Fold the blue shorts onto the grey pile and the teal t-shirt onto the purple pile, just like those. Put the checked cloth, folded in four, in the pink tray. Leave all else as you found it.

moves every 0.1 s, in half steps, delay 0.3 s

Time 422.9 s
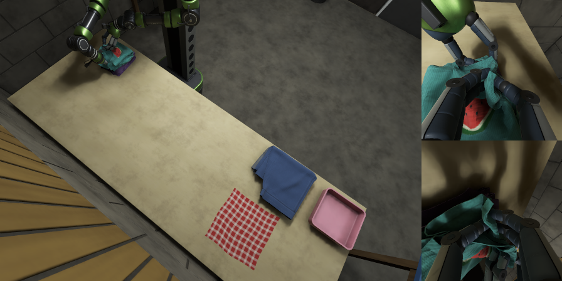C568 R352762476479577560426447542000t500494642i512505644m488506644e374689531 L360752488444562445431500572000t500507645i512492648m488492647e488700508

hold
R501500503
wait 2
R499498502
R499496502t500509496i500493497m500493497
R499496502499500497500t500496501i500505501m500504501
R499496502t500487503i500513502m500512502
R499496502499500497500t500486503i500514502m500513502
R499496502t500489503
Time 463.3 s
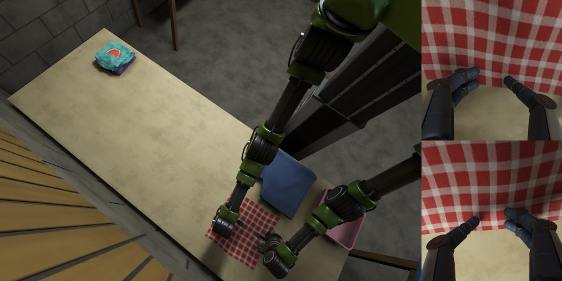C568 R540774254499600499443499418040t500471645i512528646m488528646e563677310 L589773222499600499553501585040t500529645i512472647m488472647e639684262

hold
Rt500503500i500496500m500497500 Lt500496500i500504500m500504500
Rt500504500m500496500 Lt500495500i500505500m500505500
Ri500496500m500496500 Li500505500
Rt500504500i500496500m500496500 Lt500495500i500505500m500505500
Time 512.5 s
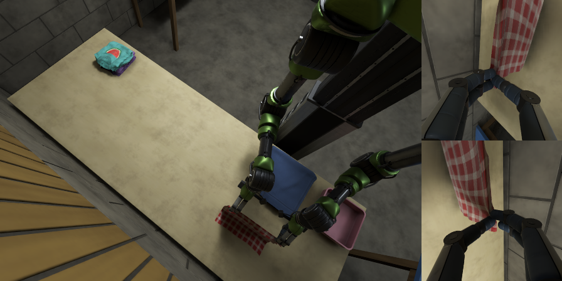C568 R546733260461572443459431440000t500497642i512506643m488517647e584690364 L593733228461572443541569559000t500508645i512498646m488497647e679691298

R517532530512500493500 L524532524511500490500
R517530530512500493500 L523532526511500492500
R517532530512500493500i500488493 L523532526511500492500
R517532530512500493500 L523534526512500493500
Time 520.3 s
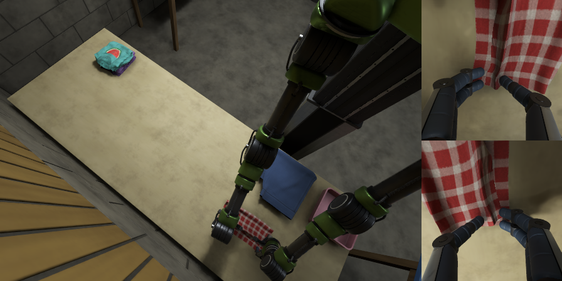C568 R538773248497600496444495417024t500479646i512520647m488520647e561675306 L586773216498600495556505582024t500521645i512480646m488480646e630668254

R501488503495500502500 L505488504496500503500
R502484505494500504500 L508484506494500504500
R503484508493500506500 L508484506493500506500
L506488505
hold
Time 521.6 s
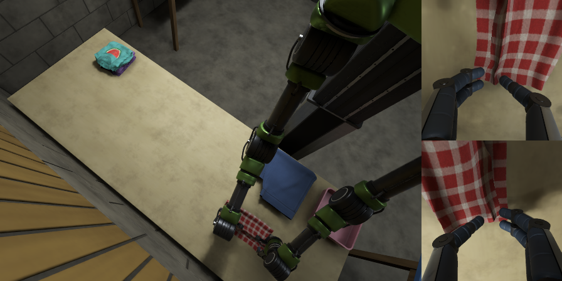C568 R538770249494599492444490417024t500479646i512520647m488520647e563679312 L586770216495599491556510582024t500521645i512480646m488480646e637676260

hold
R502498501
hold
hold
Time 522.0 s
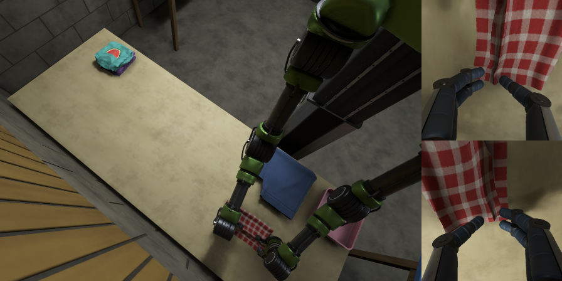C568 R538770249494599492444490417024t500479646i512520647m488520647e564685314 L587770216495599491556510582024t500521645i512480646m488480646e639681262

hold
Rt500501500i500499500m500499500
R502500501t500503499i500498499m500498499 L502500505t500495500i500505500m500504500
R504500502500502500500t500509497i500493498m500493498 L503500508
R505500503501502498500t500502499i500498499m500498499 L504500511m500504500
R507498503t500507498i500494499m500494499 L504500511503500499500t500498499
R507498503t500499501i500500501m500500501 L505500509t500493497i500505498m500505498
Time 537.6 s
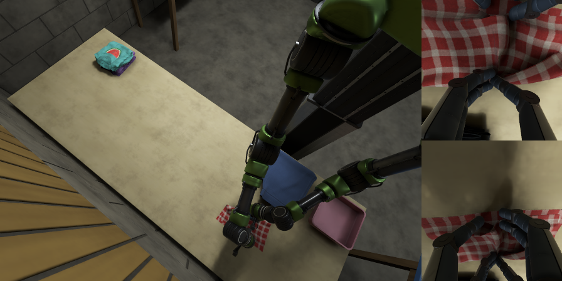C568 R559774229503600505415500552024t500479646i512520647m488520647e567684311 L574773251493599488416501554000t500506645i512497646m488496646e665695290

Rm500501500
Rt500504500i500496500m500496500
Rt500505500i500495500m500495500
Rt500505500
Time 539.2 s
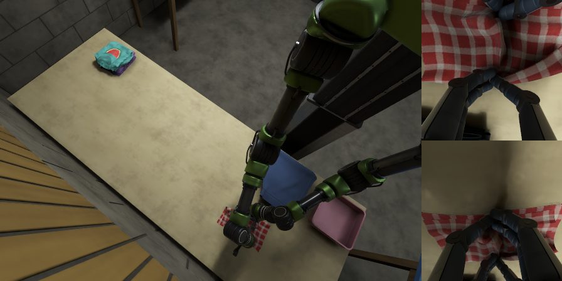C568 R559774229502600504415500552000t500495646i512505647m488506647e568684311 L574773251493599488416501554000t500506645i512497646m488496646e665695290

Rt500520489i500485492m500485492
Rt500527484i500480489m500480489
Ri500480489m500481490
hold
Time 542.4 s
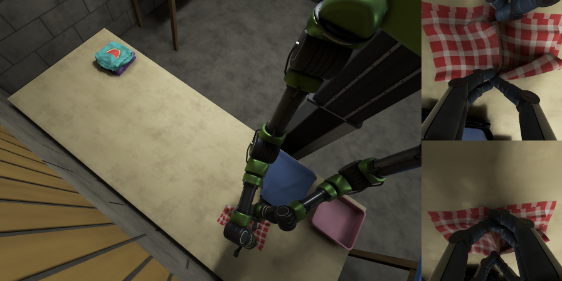C568 R559768229504600506415500552000t500499644i512502646m488502646e568685313 L574767251493599488416501554000t500506645i512497646m488496646e666695290

Ri500501500
Rt500500499m500501500
Rt500501499i500499499m500500499
Rm500499499
Rt500502499m500498499
R501496503 L501496503
R501492503i500499500 L501492503
R501486503t500501500m500499500 L501486503
R502480501 L502482501
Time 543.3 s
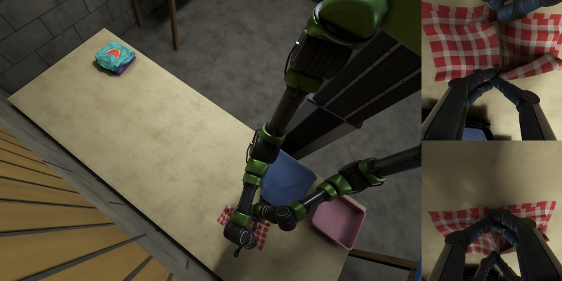C568 R559767229504600506415500552000t500496644i512504646m488504646e568685313 L574767251493599488416501554000t500506645i512497646m488496646e666695290

R500476500 L502478501
R500476500 L502476501
R500474500503500499500 L499474502
R501474503 L499474502
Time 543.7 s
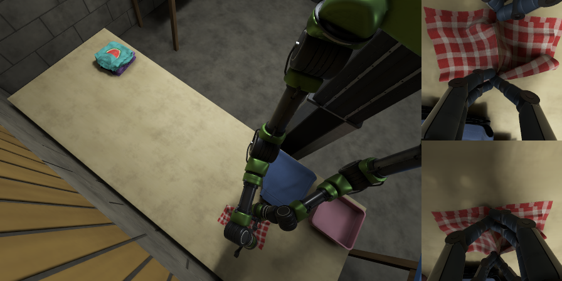C568 R559765229504600506415500552000t500496644i512504646m488504646e568686314 L574765251493599488416501554000t500506645i512497646m488496646e667695290

R500474500 L501474503
R499474502 L502476501
R500476500 L502478501
R502480501 L502480501
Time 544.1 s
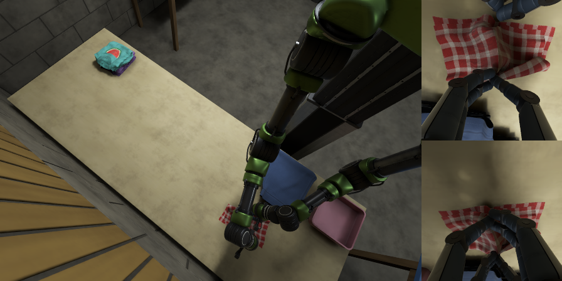C568 R559760229504600507415500552000t500496644i512504646m488504646e569686314 L573760251493599488416501554000t500506645i512497646m488496646e667695291

R502488501 L501486503
hold
hold
hold
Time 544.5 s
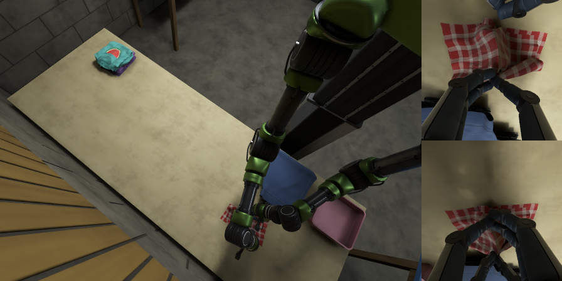C568 R559757229504600507415500552000t500496644i512504646m488504646e569686315 L574757251493599488416501554000t500506645i512497646m488496646e668695291

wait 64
Rt500499500i500501500m500500499 L502500501497500501500
R503502504t500489501i500511501m500510501 L503504504
R504504506t500479501i500518501m500518501 L504506506496500503500
R506508507t500476501i500522500m500523501 L504508506496500503500
R506508507t500478500i500521500m500521500 L506510507494500504500
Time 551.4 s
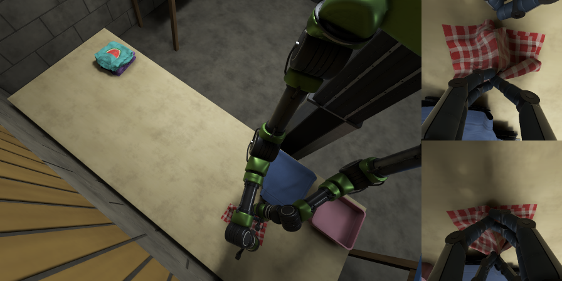C568 R559757229504600507415500552000t500495644i512504646m488504646e569686315 L574757251493599487416501554000t500506645i512497646m488496646e668695291

R507510508i500516500m500516500 L506510507494500504500
R507510508t500494500i500509500 L506512507494500504500
R507510508499500502500t500498500m500504500 L506510507494500504500
R506510507 L505510509494500504500
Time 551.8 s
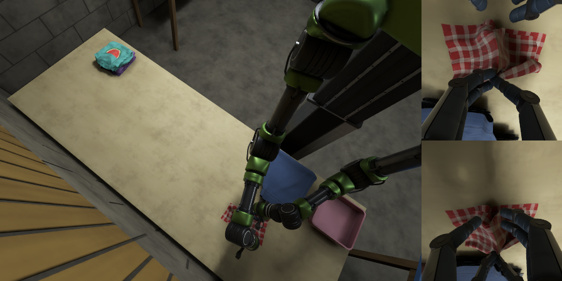C568 R560758230504600507415500552042t500469646i512528647m488528647e569687316 L574759252491598485416501554000t500506645i512497646m488496646e670695293

R506510507 L505510509494500504500
R506508507 L505512509496500505500
R506508507 L506512507496500505500
R506510507499500502500 L506510507494500504500
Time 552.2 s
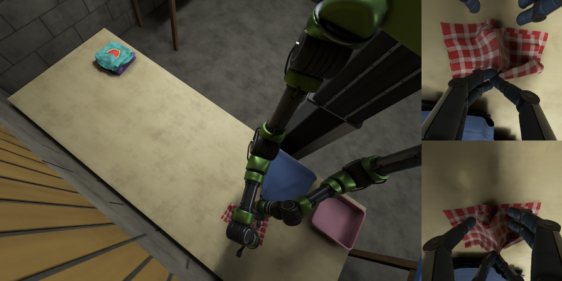C568 R561761231503600507415499552052t500465646i512534647m488534647e570687317 L575760253489598481416501554000t500506644i512497646m488496646e672696294

R506510507 L506510507494500504500
R506510507 L506510507494500504500
R506508507 L506510507
R504508506 L504508506496500503500
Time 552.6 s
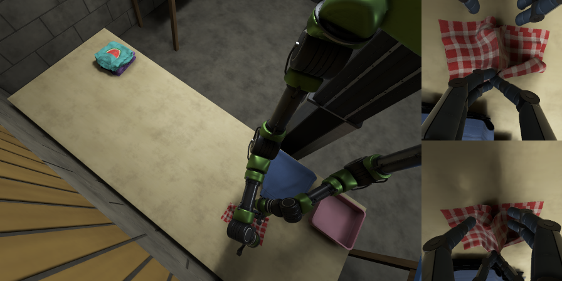C568 R561762232503600507415499552052t500465646i512534647m488534647e570688318 L575763254487597478416501554000t500506644i512497646m488496646e675696295

R504506506 L502506505496500503500
hold
L501502503
hold
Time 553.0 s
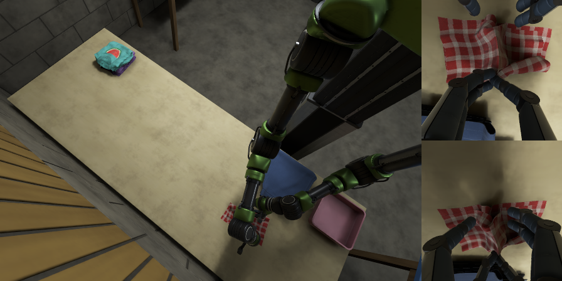C568 R562764232502600507415499552052t500465646i512534647m488534647e571688318 L576764255485596476416501553000t500506644i512497646m488496646e676696296

hold
hold
R502502501499500502500
R504506502
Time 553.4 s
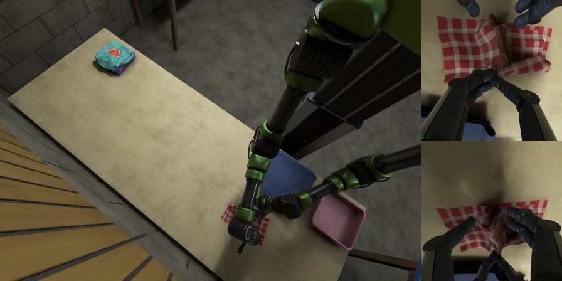C568 R562765233503600507415499552052t500465646i512534647m488534647e571688319 L576765255485596475416501554000t500506644i512497646m488496646e676696296

R505512503
R505516504499500502500
R506520505497500501500
R506522505497500501500
R507520503497500501500
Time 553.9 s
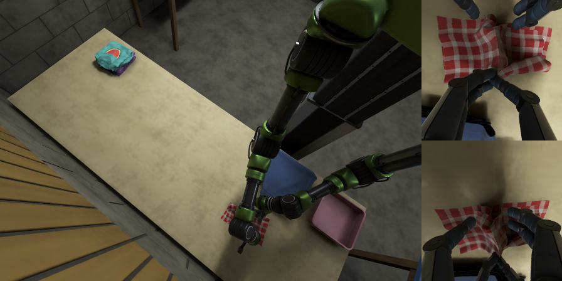C568 R563766233502600506415498552052t500465646i512534647m488534647e571688319 L576765255485596475416500554000t500506644i512497646m488496646e676696296

R507520503
R506520505497500501500
R505520504
R503516504
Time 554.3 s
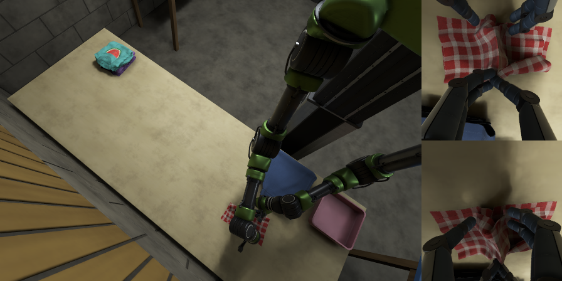C568 R564770233501600505415498552052t500465646i512534647m488534647e571688319 L576765255485596475416500554000t500506644i512497646m488496646e676696296

R503512504499500502500
R502506501
hold
hold
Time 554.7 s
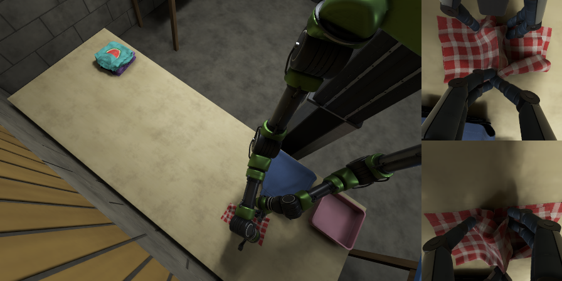C568 R564773234501600504415499552051t500465645i512534647m488534647e572688319 L576765255485596475416500554000t500506644i512497646m488496646e676696296

hold
Rt500505501i500494500m500494500
hold
Rt500505500
Rt500506500i500494500m500494500
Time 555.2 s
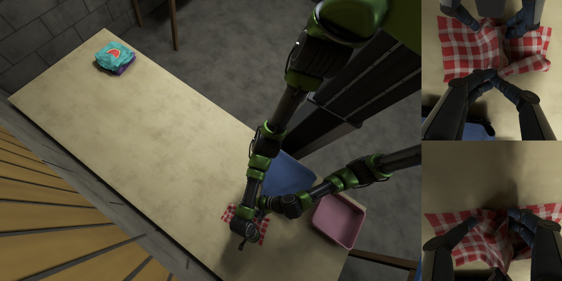C568 R564774234501600504415499552050t500466645i512533647m488533647e572688319 L576765255485596475416500554000t500506644i512497646m488496646e676696296

Rt500506500i500494500m500494500
Ri500494500m500494500
Rt500505500i500494500m500494500
Rt500505500i500494500m500494500
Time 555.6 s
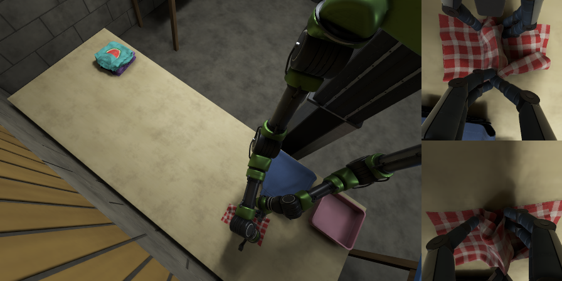C568 R565773233501600503415499552037t500472646i512526647m488525647e572688319 L576765255485596475416500554000t500506644i512497646m488496646e676696296

Rt500505500i500494500m500494500
Rt500505500i500494500m500494500
Rt500505500i500494499m500494499
Rt500505500i500494499m500494499
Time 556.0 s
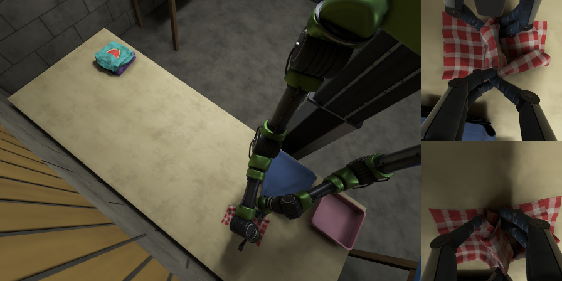C568 R564773233501600503415499552025t500477645i512519647m488519647e572688319 L576765255485596475416500554000t500506644i512497646m488496646e676696296

Rt500505500i500494500m500494500
Rt500504500i500495500m500495500
Rt500504500i500495500m500495500
Rt500504501i500494500m500494500
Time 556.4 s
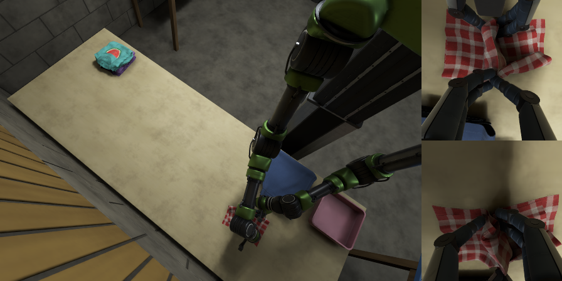C568 R564774233501600504415499552013t500483645i512512647m488512647e572688319 L576765255485596475416500554000t500506644i512497646m488496646e676696296

R500504504t500504501i500495500m500495500
Rt500504500i500494500m500495500
Rt500501500i500494500m500494500
Rt500502499i500498499m500498499
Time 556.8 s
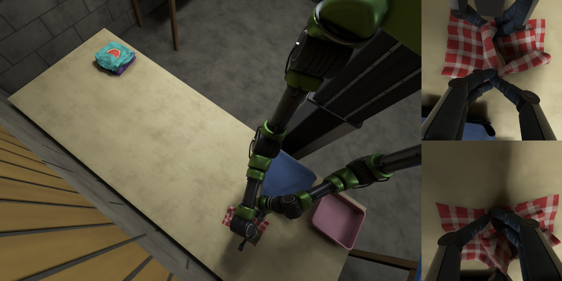C568 R564773233500600504415499552003t500487646i512507647m488506647e572688319 L576765255485596475416500554000t500506644i512497646m488496646e676696296

Rt500511496i500492496m500491496
Rt500521491i500485492m500484492
Rt500526487i500481490m500480489
hold
hold
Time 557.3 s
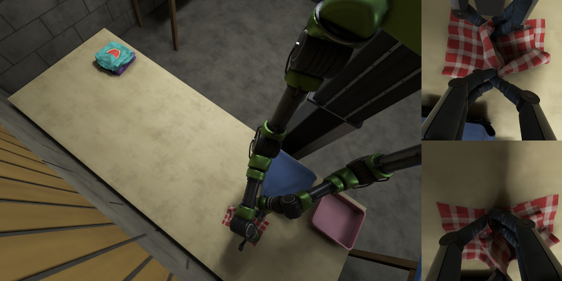C568 R564774233500600504415498552000t500488645i512504647m488505647e572688319 L576765255485596475416500554000t500506644i512497646m488496646e676696296

Rt500523487
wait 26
R500496504 L502492501
R498488504 L502486501500498500500
R499478502501498498500 L502478501
R498468499 L504472502501496498500
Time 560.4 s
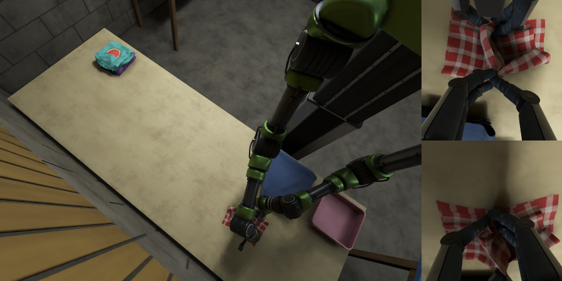C568 R564774234500600504415498552000t500490645i512502646m488505647e572688319 L576765255485596475416500554000t500506644i512497646m488496646e676696296

R500462500499498497500 L504468500501496498500
R498460499499498497500 L503466499501496498500
R500460500 L503466499503496499500
R500462500501500498500 L502464501503498499500
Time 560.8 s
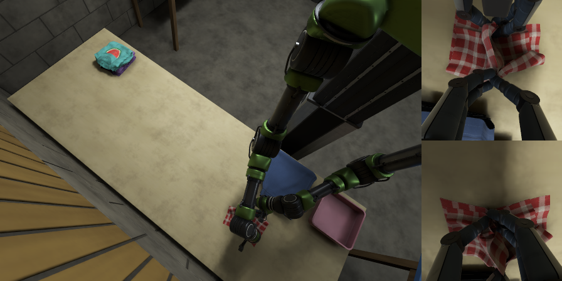C568 R564769233501600504414499551000t500491644i512501646m488504647e572689320 L576760255486596475415501552000t500506644i512497646m488496646e677696296

R501462503 L502462501
R501462503 L502462501501500498500
R499460502 L504462502
R500460500 L501462503501502498500
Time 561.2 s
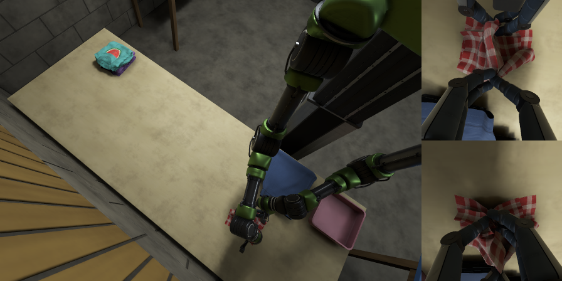C568 R564762233502600504414500551000t500491644i512501646m488504647e572689321 L577754255487596476414500551000t500506644i512497646m488496646e677696296

R500460500500502500500 L501462503503502499500
R502462501 L501462503
R501462503 L502462501503500499500
R501462503 L504462502
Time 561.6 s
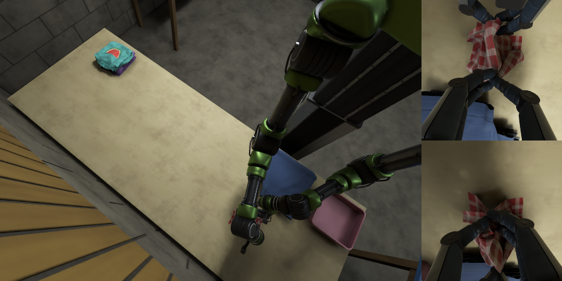C568 R564755233502600504414500551000t500491644i512501646m488504647e572690322 L577748255487597477414501551000t500506644i512497646m488496646e677696296

R501462503 L504460502501502498500
R503462504500502500500 L503462504501502498500
R503460504 L503462504
R505462504 L505462504
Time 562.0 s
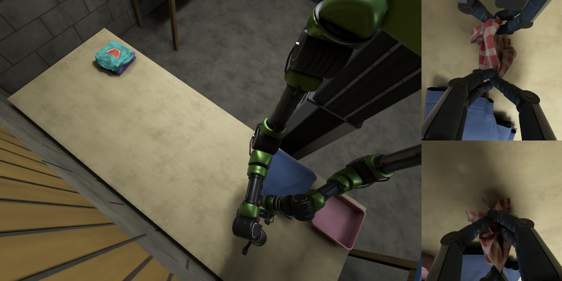C568 R564749233502600504414500552000t500491644i512501646m488504647e572690323 L577741255488597479414501552000t500506644i512497646m488496646e676696296

R505462504 L505460504503500499500
R505462504 L505460504
R503460504 L505462504501502498500
R503460504500502500500 L505462504
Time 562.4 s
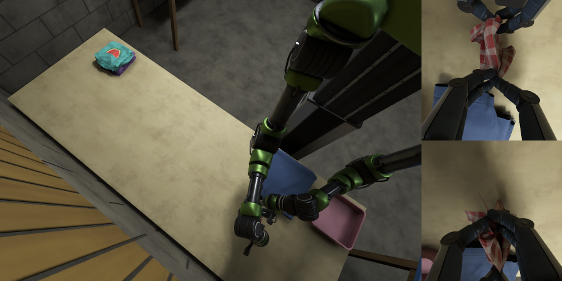C568 R564742234503600504415500553000t500491644i512501646m488504647e573690324 L578734255488597479415501552000t500506644i512497646m488496646e676696296

R503460504 L505462504
R504462506 L505462504
R502468505 L505468504503502499500
R503476504 L503476504
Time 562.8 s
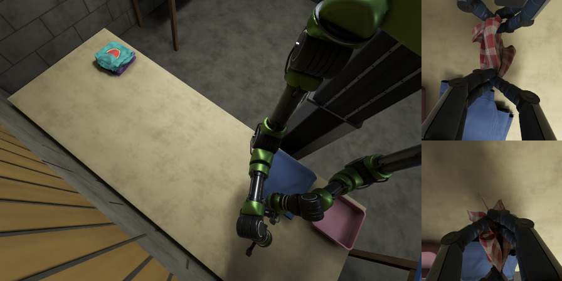C568 R565735234503600504415500553000t500491644i512501646m488504647e573690324 L578727256489597480415501553000t500506644i512497646m488496646e675696295

R502486501 L501486503
hold
hold
R501498503
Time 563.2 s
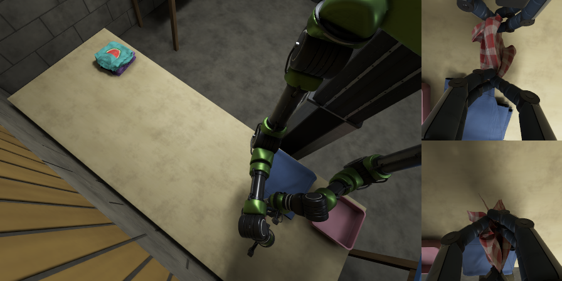C568 R565731235503600504415500553000t500491644i512501646m488504647e573690323 L579723256489598481416501554000t500506644i512497646m488496646e673696294

hold
hold
hold
hold
hold
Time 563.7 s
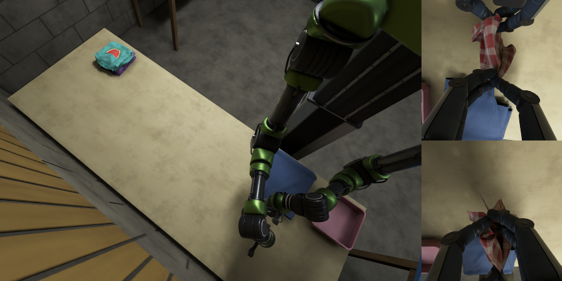C568 R565730235503600504415500553000t500491644i512501646m488504647e573690323 L579723256489598481416501554000t500506644i512497646m488496646e673696294

hold
R503498504 L503498504
R504498511500502500500 L505498509
R506500520500504500500 L509498518499502502500
R509500533500506500500 L512500530499506502500
R511500543500508500500 L517500539500508500500
R513500548500508500500 L519500544500508500500
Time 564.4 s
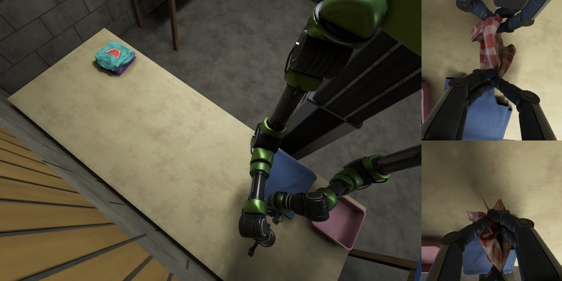C568 R565730235503600504416500554000t500491644i512501646m488504647e573690324 L579723257489598481416501554000t500506644i512497646m488496646e673696294

R512500550500508500500 L520500547500508500500
R512500550500508500500 L520500547500508500500
R514500551502508501500 L519500544500508500500
R514500551502510501500 L519500544500508500500
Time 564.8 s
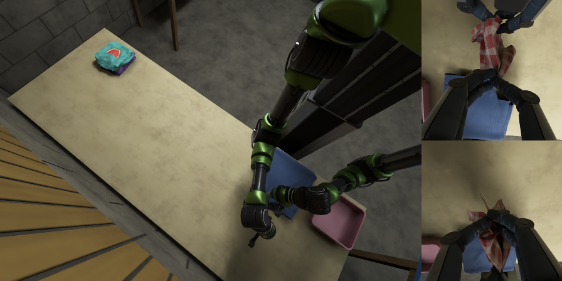C568 R567731244503600504419500558000t500491644i512501646m488504647e575693333 L582723264487597481418501558000t500506644i512497646m488496646e679696297

R515500549500508500500 L519500544500508500500
R515500549500508500500 L520500547500510500500
R514500551500508500500 L521500545500510500500
R514500551500510500500 L521500545502510501500
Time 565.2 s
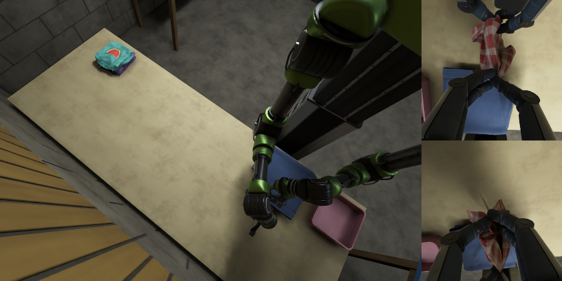C568 R569731252503600504422500562000t500491644i512501646m488504647e578695342 L585723272486597482421501562000t500506644i512497646m488496646e684695299

R514500551500510500500 L519500544503508499500
R512500550500508500500 L519500544501508498500
R513500548500508500500 L519500544500508500500
R510500540500506500500 L515500538500508500500
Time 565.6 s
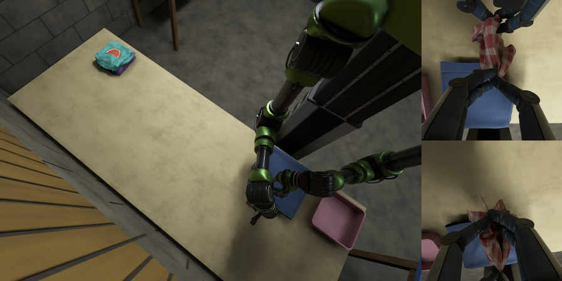C568 R572731261503600504425500567000t500491644i512501646m488504647e581696351 L589723280485597483425500566000t500506644i512497646m488496646e690694299

R509500533500506500500 L512500530
R506500520 L507500519
L505500509
hold
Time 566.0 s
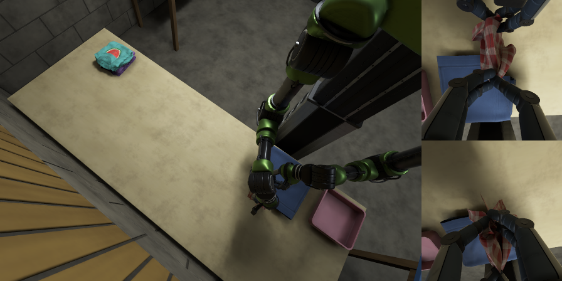C568 R573731268503600503428500570000t500491644i512501646m488504647e583696359 L591723287485597484428501570000t500506644i512497646m488496646e694694299

hold
hold
B495503501
B484510504
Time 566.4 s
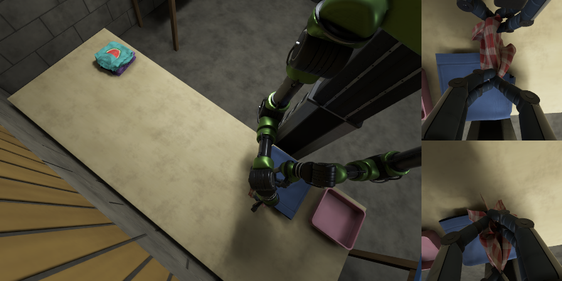C568 R574731269503600503429500570000t500491644i512501646m488504647e584695360 L592723287485598484428501570000t500506644i512497646m488496646e694694299

B471518506
B460525508
B453529510
B450530511
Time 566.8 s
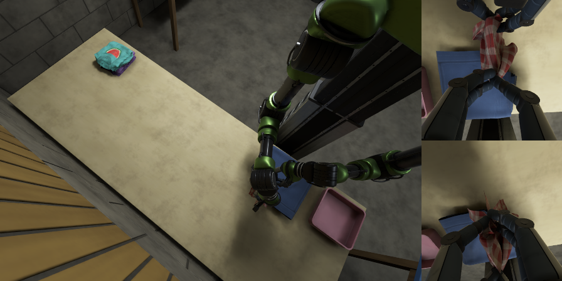C568 R579732271504600504428500570000t500491644i512501646m488504647e590695363 L597724290486598484428501569000t500506644i512497646m488496646e701694302

B453529511
B460525509
B470519507
B483510504
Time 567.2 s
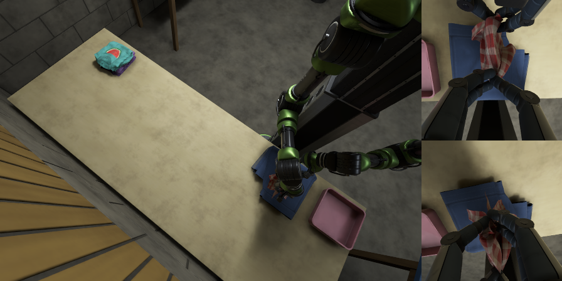C568 R606731281503600503426500567000t500491644i512501646m488504647e611695372 L623723300485597483426500567000t500506644i512497646m488496646e724694315

B494506502
B500513505
B502528510
B502542515
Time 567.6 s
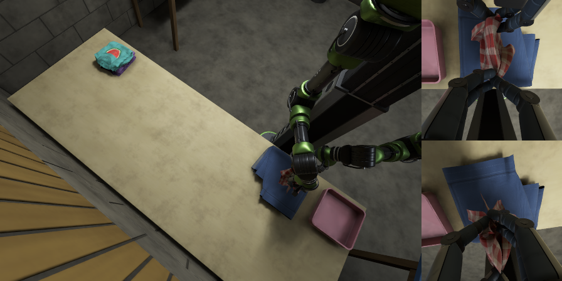C568 R616731285503600503425500566000t500491644i512501646m488504647e620695376 L633723304486597483425500566000t500506644i512497646m488496646e733694320

B501551518
B500555519
B500551518
B501541515
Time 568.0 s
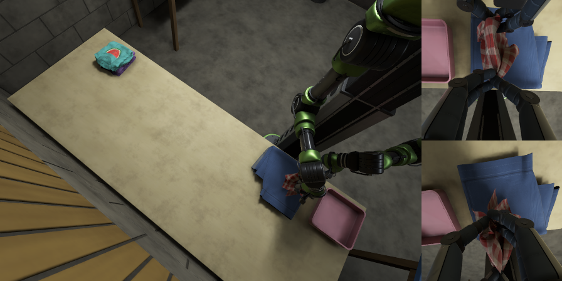C568 R630731274504600504423500563000t500491644i512501646m488504647e632695365 L647723294487598483422501563000t500506644i512497646m488496646e749694315

R488500507501500498500 B501527510
B501512504
hold
hold
